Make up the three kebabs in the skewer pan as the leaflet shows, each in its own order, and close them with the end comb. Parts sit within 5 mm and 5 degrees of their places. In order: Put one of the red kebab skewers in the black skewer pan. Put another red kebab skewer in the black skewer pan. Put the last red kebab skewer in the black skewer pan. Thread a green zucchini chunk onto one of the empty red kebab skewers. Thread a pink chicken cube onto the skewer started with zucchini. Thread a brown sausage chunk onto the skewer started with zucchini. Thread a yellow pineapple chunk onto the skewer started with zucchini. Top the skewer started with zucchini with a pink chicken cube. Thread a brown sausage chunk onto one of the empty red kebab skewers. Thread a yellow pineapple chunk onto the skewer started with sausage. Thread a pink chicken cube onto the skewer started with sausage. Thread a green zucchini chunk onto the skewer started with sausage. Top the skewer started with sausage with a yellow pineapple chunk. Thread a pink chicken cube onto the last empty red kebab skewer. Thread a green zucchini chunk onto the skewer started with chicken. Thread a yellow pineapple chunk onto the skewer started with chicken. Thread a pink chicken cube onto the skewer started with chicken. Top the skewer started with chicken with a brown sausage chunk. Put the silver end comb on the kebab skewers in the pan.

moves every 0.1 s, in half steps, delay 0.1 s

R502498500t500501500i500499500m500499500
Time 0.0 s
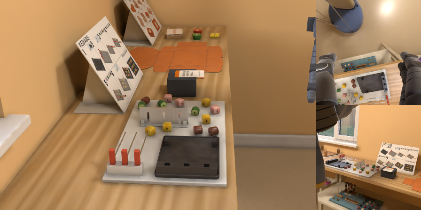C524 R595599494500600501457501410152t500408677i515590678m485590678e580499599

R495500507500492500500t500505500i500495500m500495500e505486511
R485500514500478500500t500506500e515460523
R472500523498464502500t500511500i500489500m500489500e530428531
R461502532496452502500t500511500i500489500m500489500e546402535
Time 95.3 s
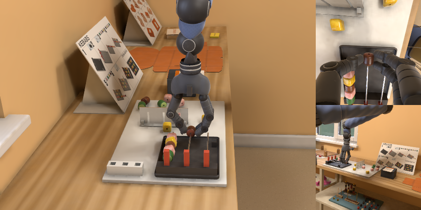C524 R518649538500600500599500485022t500478676i515522678m485522678e551516630

R498498486
R500498486
R500498486
R499496488
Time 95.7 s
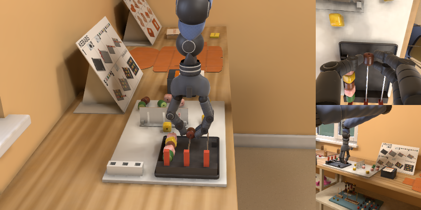C524 R517649535500600500599500485022t500478676i515522678m485522678e550516628

R498496486
R500498486
hold
hold
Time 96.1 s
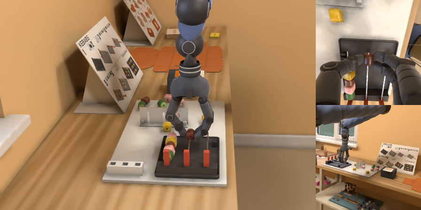C524 R517649533500600500599500485022t500478676i515522678m485522678e548517626

hold
hold
Rt500509497i500492497m500492498
Rt500503499i500497499m500497499
Rt500499500i500501500m500501500
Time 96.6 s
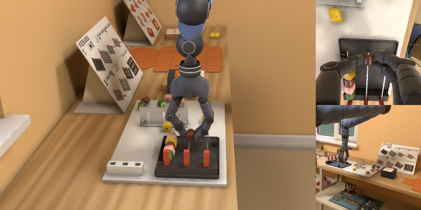C524 R517649533500600500599500485022t500478676i515522678m485522678e548517626

Rt500498500i500502500m500502500
Rt500497500i500504500m500503500
hold
Ri500502500m500502500
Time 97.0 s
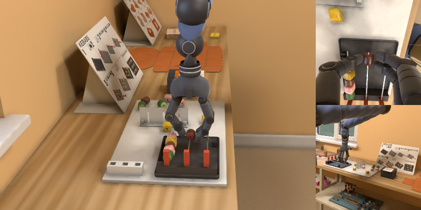C524 R517649533500600500599500485028t500474676i515525678m485525678e548517626

Rt500499500i500501500m500501500
R500494496t500499500m500501500
R500476498t500499500i500501500
R498456502500498500500t500495500i500504500m500504500
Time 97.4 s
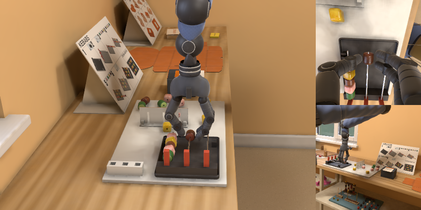C524 R517648533500600500599500485031t500473676i515526678m485526678e548516626

R483452528e525466523
R466462556500496500500e532470537
R454478576500496500500
R451494580500496500500
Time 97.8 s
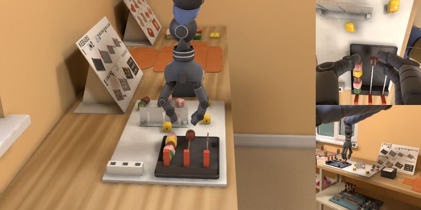C524 R512639542500600500599500488039t500468676i515530678m485530678e553509630

R453510578500496500500
R458520569502496500500
R473530543502496502500
R488532521e499520508
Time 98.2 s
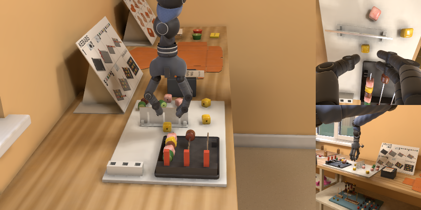C524 R502643558501600500600499491039t500468676i515530678m485530678e558511639

R497520506e498512504
R500504498e498504500
hold
hold
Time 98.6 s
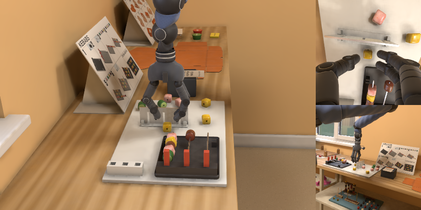C524 R501647560500600500600500491039t500468676i515530678m485530678e558513640

R500518498
R498536498t500502500i500498500m500498500
R498538498t500503500
R500530498t500502500
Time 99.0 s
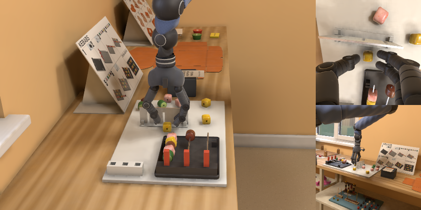C524 R501652560500600500600500491038t500469676i515529678m485529678e557516639

R502514498t500504499i500497499m500497499
R502502496t500500501i500499500m500499500
hold
Rt500502501i500497501m500497501
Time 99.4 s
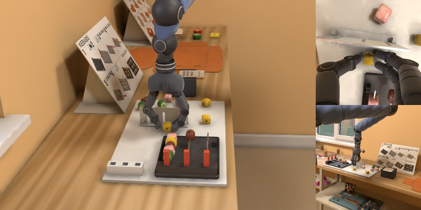C524 R500655560500600500600500491033t500471676i515527677m485527678e556519639

R502498498t500506500i500496501m500496501
Ri500495500m500495500
Rt500506500i500494500m500494500
Rt500501500i500494500m500498500
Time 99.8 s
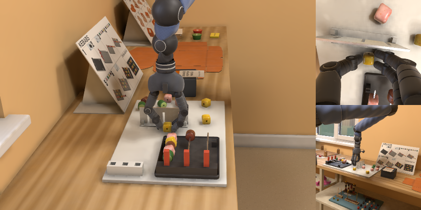C524 R500655560500600500600500491026t500476677i515524678m485524678e556519639

Rt500504498i500497499m500497499
Rt500509496i500494497m500494497
Rt500515494i500491496m500490496
R502494498
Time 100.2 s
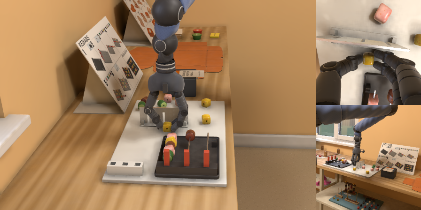C524 R500655560500600500600500491023t500477676i515522678m485522678e556519639

R502474496500502500500i500490497m500490497
R509454491
R535454472500502500500e508472499
R559464453500504500500e503478494
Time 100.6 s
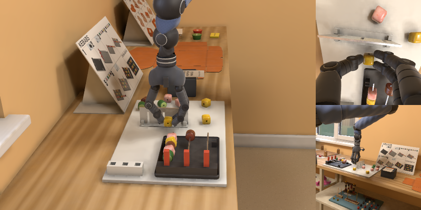C524 R502649559499600500599501490022t500478676i515522678m485522678e557517640

R572482439500506498500e495494489
R569500438500506498500e486506483
R548514448
R524518461
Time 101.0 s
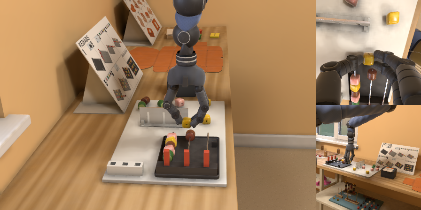C524 R517647547499600500599501486022t500478676i515522678m485522678e556513637

R510512479500502498500
R505502491
hold
hold
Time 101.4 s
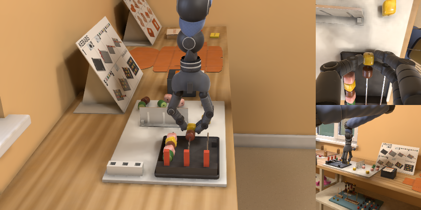C524 R519649543500600500599500485022t500478676i515522678m485522678e554516634

hold
R499498492500498500500
R499498488500496500500
R498498486
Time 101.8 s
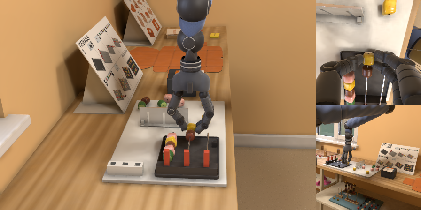C524 R518649543500600500599500486022t500478676i515522678m485522678e553516634

R498498486
R498498486
R499498488
R499498488
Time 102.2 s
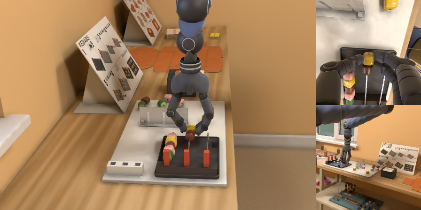C524 R518649540500600500599500487022t500478676i515522678m485522678e552516632

R500496486
R500496486
R498498486
R498498486
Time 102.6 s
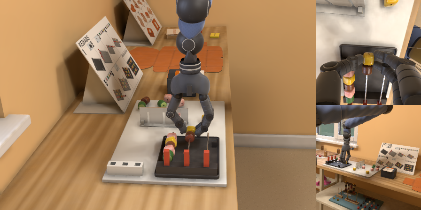C524 R518649538500600500599500487022t500478676i515522678m485522678e551516630

R500498486
R501498488
R499498488
R498498486
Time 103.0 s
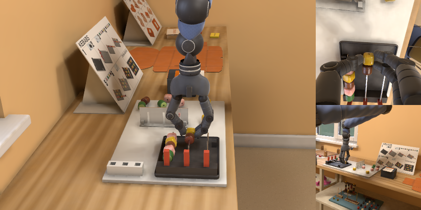C524 R517649535500600500599500487022t500478676i515522678m485522678e550516628

R500498484
R501498488
hold
hold
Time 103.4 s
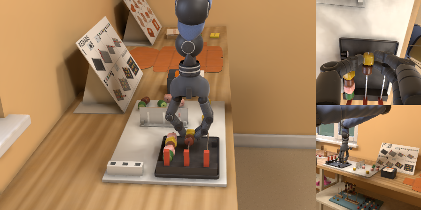C524 R517649533500600500599500487022t500478676i515522678m485522678e548517626

hold
hold
Rt500509497i500492497m500492498
Rt500503499i500497499m500497499
Rt500499500i500501500m500501500
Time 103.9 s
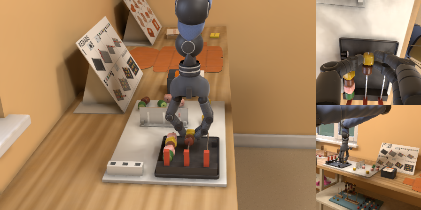C524 R517649533500600500599500487022t500478676i515522678m485522678e548517626

Rt500498500i500502500m500502500
Rt500497500i500503500m500503500
Ri500503500m500503500
hold
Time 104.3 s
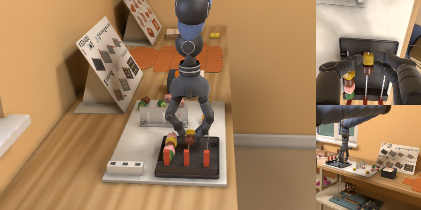C524 R517649533500600500599500487027t500475676i515524678m485524678e548517626

Rt500499500
R502494498t500498500i500501500
R500472498
R500450502500496500500t500497500i500502500m500502500e515464506
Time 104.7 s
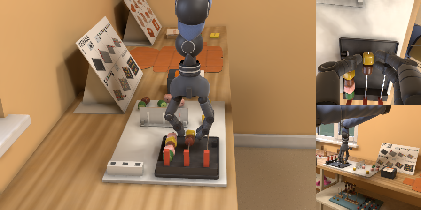C524 R517649533500600500599500487031t500473676i515526678m485527678e549517626

R499440528500486500500
R499444561500476500500t500497500i500503500m500503500
R496464587500474500500
R497486597502474500500t500498500i500502500m500502500
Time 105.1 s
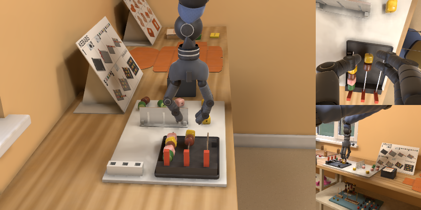C524 R517637540500600500600500497036t500470676i515528678m485528678e555507632

R495496599502472500500e554488564
R495498599500472500500e557488562
R496496601500472500500
R498496601502474500500
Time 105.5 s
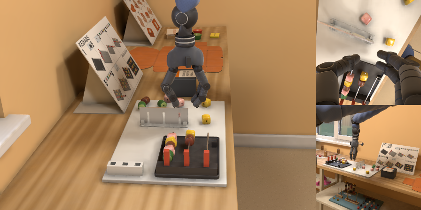C524 R515636563500600499598500518039t500468676i515530678m485530678e568504647

R498498601502474500500
R496498601502472502500e556496550
R496498601502472502500e553496544
R495502597502474500500e549502543
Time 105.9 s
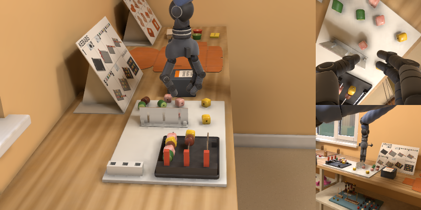C524 R514636586500600500592500539040t500468676i515530678m485530678e581503659

R496522591502474500500e539514538
R497538579502474500500e526522529
R498546549502480502500e510528519
R500542518502486502500e497526508
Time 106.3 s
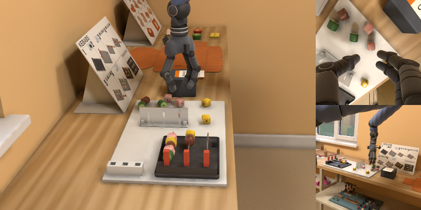C524 R513640606500600500582500557040t500468676i515530678m485530678e589505667

R502522502
R502504498
hold
R502498498500500500500
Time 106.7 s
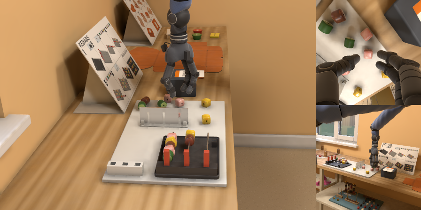C524 R513647609500600500579500562040t500468676i515530678m485530678e589508668

hold
R500500496
R500516496500502500500
R500532496t500502500i500498500m500498500
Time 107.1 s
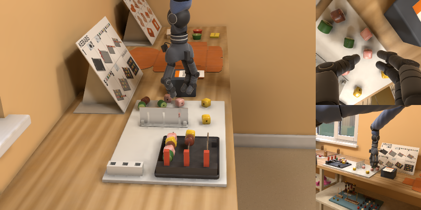C524 R513647609500600500579500562040t500468676i515530678m485530678e589508668

R500536498t500503499i500497499m500497499
R500530498t500502500i500498500m500498500
R500516498t500503499i500497499m500497499
Rt500499500i500501500m500501500
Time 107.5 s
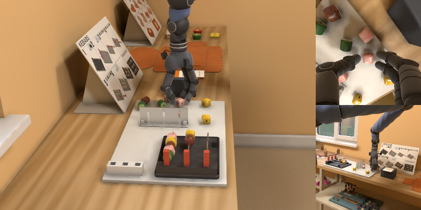C524 R513654609500600500579500561035t500470676i515528678m485528678e586513668

R502496496t500500501i500500501m500500501
Rt500502501i500497501m500497501
Rt500504500i500496500m500496500
Rt500505500i500494500m500494500
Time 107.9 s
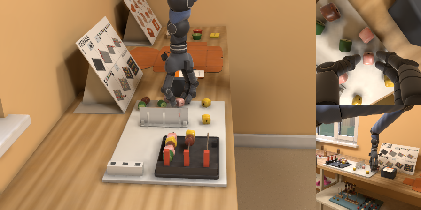C524 R513655609500600500579500561035t500471677i515528678m485528678e586514668

Rt500505500i500494500m500494500
Rt500504500i500495500m500495500
Rt500501500i500499500m500499500
Rt500505498i500496498m500496498
Rt500511496i500492497m500492497
R502494498t500514495i500489496m500489496
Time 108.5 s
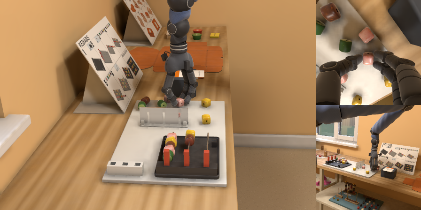C524 R513655609500600500579500561025t500475677i515522679m485523679e586514668

R502474498500502500500
R501450494500506500500m500489496e512476501
R502428484500514500500i500489497e511464495
R504420467500524500500e509458489
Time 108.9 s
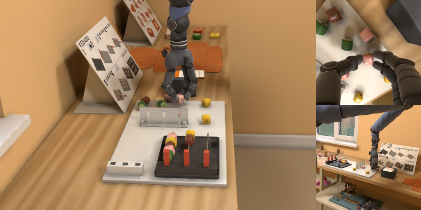C524 R513650609500600500580500560021t500477676i515521678m485521678e588511668

R505434441500528500500m500490497
R506454417500528498500
R507478403500528498500
R508494398500528498500
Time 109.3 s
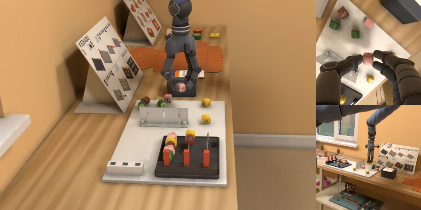C524 R514636597499600500590501543021t500477676i515521678m485521678e586503664

R510498398500526500500e447506456
R511498400500526500500e449504456
R511496400500528500500e448508454
R510498398498528500500e448512450
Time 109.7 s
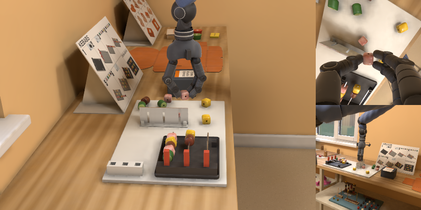C524 R516636575500600501597500523021t500477676i515521678m485521678e575503654

R509504400498528500500
R507514403500528498500
R506534415500526498500
R504552431498524500500
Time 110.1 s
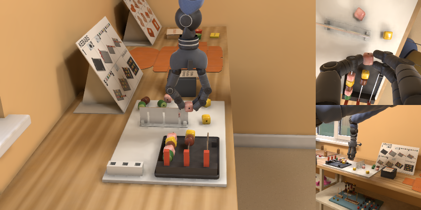C524 R518637554500600501600500501021t500477676i515521678m485521678e562506641

R503552455498520500500e467546476
R501542478498512500500e480532484
R501522490500506502500e492520499
hold
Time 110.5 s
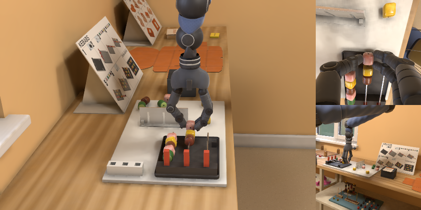C524 R518648544501600500599499486021t500477676i515521678m485521678e554515634

hold
hold
hold
R501498494500502500500
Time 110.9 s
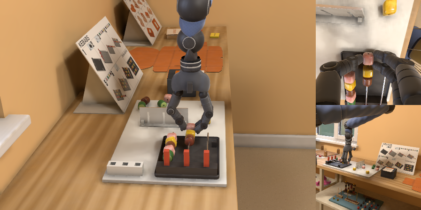C524 R518649543500600500599500485021t500477676i515521678m485521678e554516634

R501498488500504500500
R500498486500504500500
R500498486
R501498488
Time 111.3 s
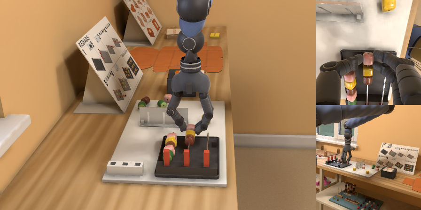C524 R518649541500600500599500483021t500477676i515521678m485521678e553516633

R499498488
R498498486
R498498486
R500498486
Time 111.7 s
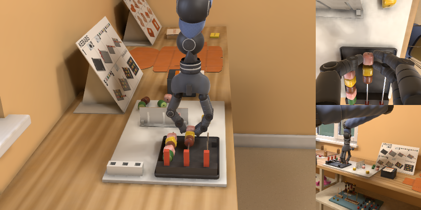C524 R518649539500600500599500483021t500477676i515521678m485521678e552517631

R500496486
R498496486
R498498486
R500498486
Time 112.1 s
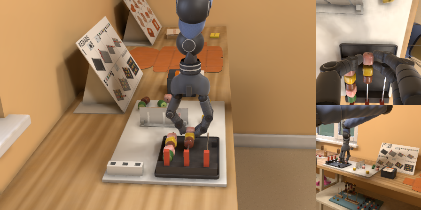C524 R517649536500600500599500483021t500477676i515521678m485521678e550517629

R500498486
R498498486
R498498486
R501498490
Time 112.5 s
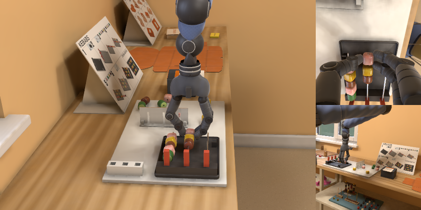C524 R517649534500600500599500483021t500477676i515521678m485521678e549517627

R501498494
hold
hold
Rt500508497i500493497m500494498
Rt500502500i500498500m500498500
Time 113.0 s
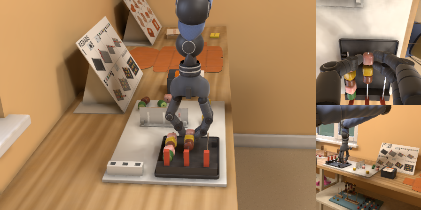C524 R517649533500600500599500483021t500477676i515521678m485521678e549517626

Rt500499500i500501500m500501500
Rt500498500i500502500m500502500
Rt500497500i500503500m500504500
Ri500503500
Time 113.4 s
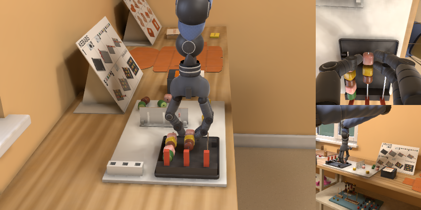C524 R517649533500600500599500483026t500474677i515523678m485523678e549517626

Rt500498500
Ri500503500m500502500
hold
hold
R502490498
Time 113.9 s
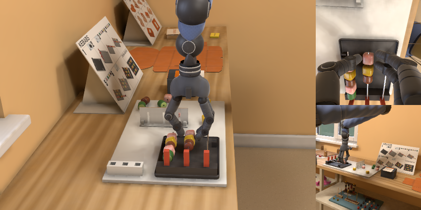C524 R517649533500600500599500483032t500472677i515527679m485527678e549517626

R502470498
R496452504t500498500i500501500m500501500e515466506
R485442526500498498500
R474446549500496496500t500497500i500502500m500503500
